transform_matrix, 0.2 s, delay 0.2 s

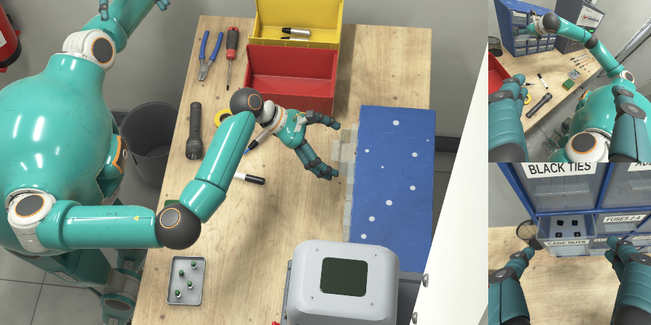R 670 32 1101, 77 0 -63, -1 -100 0, 110, tips 0 -64 146, 12 64 147, -12 64 147. L 203 253 1280, 48 -80 -38, -73 -60 34, 126, tips 0 75 145, 12 -74 147, -12 -74 147. Camera 735 -928 2654, -14 50 -86, 99 14 -8
right matrix: 0.635 -0.006 0.773 0.670 -0.004 -1.000 -0.004 0.032 0.773 -0.001 -0.635 1.101; gripper: 0.110; thumb: 0.000 -0.064 0.146; index: 0.012 0.064 0.147; middle: -0.012 0.064 0.147
left matrix: 0.494 -0.728 0.475 0.203 -0.112 -0.596 -0.795 0.253 0.862 0.340 -0.376 1.280; gripper: 0.126; thumb: 0.000 0.075 0.145; index: 0.012 -0.074 0.147; middle: -0.012 -0.074 0.147

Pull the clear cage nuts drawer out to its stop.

right matrix: 0.633 -0.003 0.774 0.693 -0.002 -1.000 -0.002 0.032 0.774 0.000 -0.633 1.089; gripper: 0.099; thumb: 0.000 -0.058 0.146; index: 0.012 0.056 0.147; middle: -0.012 0.056 0.147
left matrix: 0.494 -0.728 0.475 0.203 -0.112 -0.595 -0.796 0.253 0.862 0.340 -0.375 1.280
